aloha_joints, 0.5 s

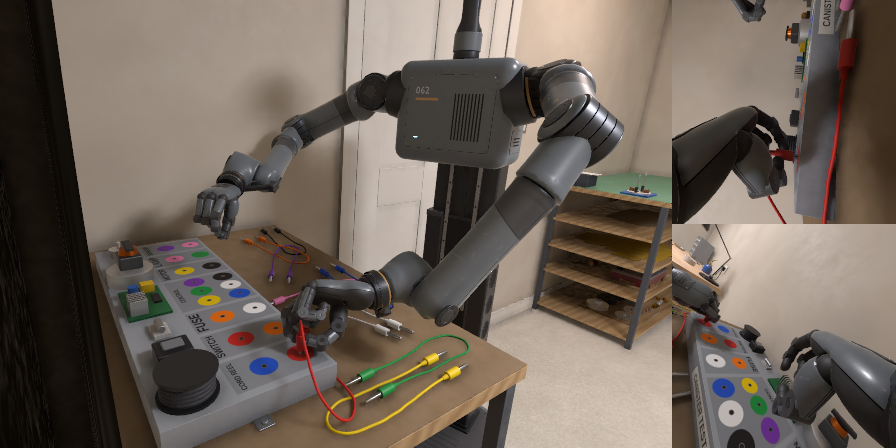R joints 4 68 -29 110 37 -9 25, 591 -277 139, 45 24 -86, 77 39 51, 9, tips 17 28 108, 26 64 109, 6 44 75, -13 40 67. L joints 73 34 -121 69 -52 -45 117, 681 26 60, 84 5 -55, -33 83 -44, 0, tips 10 -37 105, 25 -56 109, 6 -45 63, -14 -43 57. Torso joints 752. Base. Camera 1086 383 408, -78 -56 -28, -60 80 4
[1.266, 0.589, -2.104, 1.199, -0.915, -0.791, 2.043, 0.00, 0.010, -0.037, 0.105, 0.025, -0.056, 0.109, 0.006, -0.045, 0.063, -0.014, -0.043, 0.057, 0.066, 1.184, -0.509, 1.925, 0.642, -0.164, 0.438, 0.09, 0.017, 0.028, 0.108, 0.026, 0.064, 0.109, 0.006, 0.044, 0.075, -0.013, 0.040, 0.067, 0.752, 0.000, 0.000, 0.000]

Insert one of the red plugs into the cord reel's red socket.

[1.251, 0.561, -2.119, 1.159, -0.918, -0.782, 2.064, 0.00, 0.020, -0.052, 0.099, 0.024, -0.039, 0.098, 0.006, -0.045, 0.062, -0.014, -0.043, 0.057, 0.081, 1.186, -0.522, 1.915, 0.651, -0.164, 0.437, 0.09, 0.017, 0.028, 0.107, 0.025, 0.064, 0.109, 0.006, 0.044, 0.075, -0.013, 0.040, 0.067, 0.751, 0.000, 0.000, 0.000]
